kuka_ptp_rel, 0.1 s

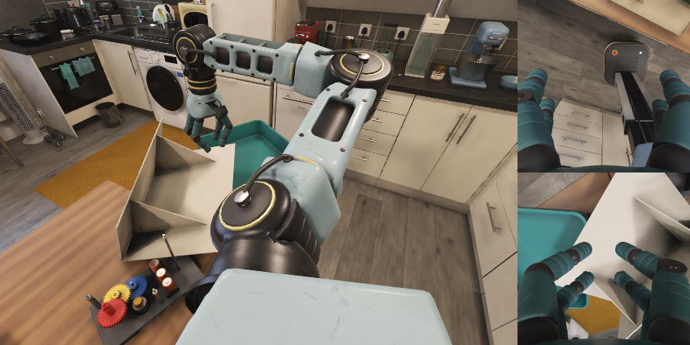R joints 65 124 -61 105 -75 94 123, 244 -584 280, 0 1 -100, 74 68 0, 23, tips 19 -20 131, 19 20 131, -19 20 131, -19 -19 131. L joints 126 68 -95 129 -61 103 -26, 329 224 345, 0 0 -100, 0 -100 0, 112, tips 19 66 131, 19 -66 131, -19 -66 131, -19 66 131. Torso joints 799. Base. Head -83 41. Camera 62 -88 627, 9 -75 -66, -99 -12 0

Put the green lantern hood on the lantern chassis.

R: PTP_REL {A1 0.01, A2 0.07, A3 0.18, A4 0.34, A5 0.02, A6 0.09, A7 0.30}
R: GRIP(23.5)
L: PTP_REL {A1 -0.05, A2 0.35, A3 -0.04, A4 0.01, A5 -0.12, A6 0.07, A7 -0.32}
SET_base({forward -4.6, left -12.3, turn_left -0.75})
